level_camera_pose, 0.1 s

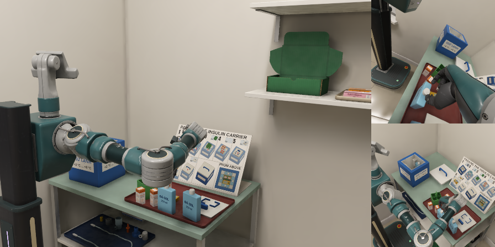R -68 512 1286, -10 99 -11, -78 -1 63, 20, tips 16 23 124, 15 71 126, 7 44 74, -10 40 66, -22 39 60. Base. Camera 677, 0 22 98, 100 -2 0
R483628572490599489422499563020t500500500i500500500m500500500r500500500l500500500 B500500500

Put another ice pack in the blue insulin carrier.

R483629572490599488422500563020i500501500
